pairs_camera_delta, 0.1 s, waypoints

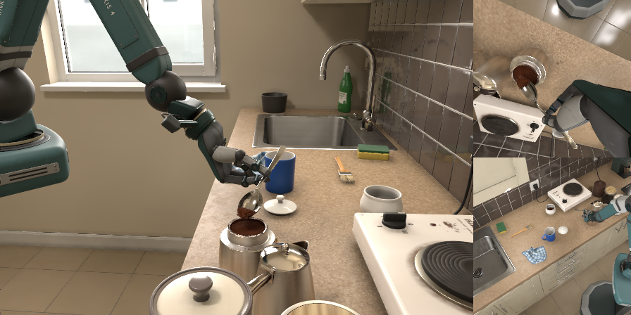R 49 32 681, 91 26 -32, -3 81 58, 0, tips 16 39 124, 17 52 124, 6 45 63. Camera 412, -1 -94 -33

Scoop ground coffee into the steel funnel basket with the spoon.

position x=+4 y=-2 z=-6 rotation rx=+4.4 ry=+5.0 rz=-0.8 thumb thumb_x=+1 thumb_y=+11 thumb_z=-4 index index_x=+2 index_y=-9 index_z=-3 middle middle_x=+0 middle_y=+0 middle_z=+0
